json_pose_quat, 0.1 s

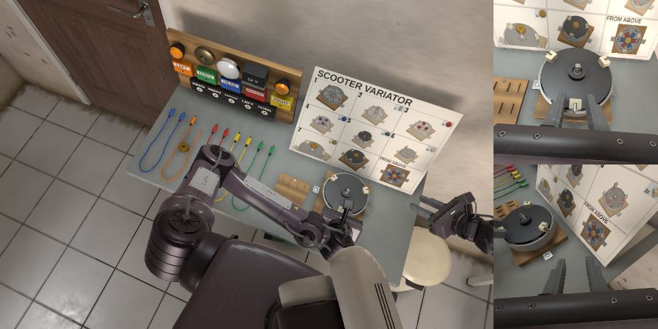R 540 -208 117, 32 69 -66, 91 -42 0, 29. L 431 -25 81, 72 9 -68, 11 -99 0, 29. Base. Camera 28 48 1093, 35 22 -91, 50 -86 -1
{"right": {"position": [0.540, -0.208, 0.117], "rotation": [0.224, -0.767, -0.490, -0.349], "gripper": 0.029}, "left": {"position": [0.431, -0.025, 0.081], "rotation": [0.024, -0.916, -0.051, -0.397], "gripper": 0.029}, "base": [0.000, 0.000, 0.000]}

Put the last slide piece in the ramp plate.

{"right": {"rotation": [0.223, -0.767, -0.491, -0.349]}}
